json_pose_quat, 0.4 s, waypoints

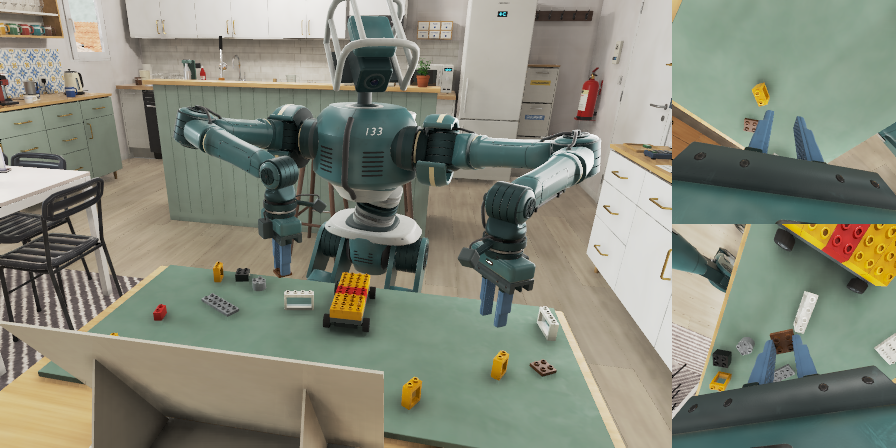R 434 -31 102, 0 0 -100, 60 80 0, 25. L 452 409 108, -1 1 -100, -73 -68 0, 29. Base. Camera 1196 424 546, -86 -37 -36, -40 92 1
{"right": {"position": [0.434, -0.031, 0.102], "rotation": [0.001, 0.318, 0.948, -0.002], "gripper": 0.025}, "left": {"position": [0.452, 0.409, 0.108], "rotation": [0.003, -0.917, 0.400, 0.005], "gripper": 0.029}, "base": [0.000, 0.000, 0.000]}

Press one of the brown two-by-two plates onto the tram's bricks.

{"right": {"position": [0.398, 0.060, 0.119], "rotation": [0.000, 0.538, 0.843, 0.003], "gripper": 0.014}}
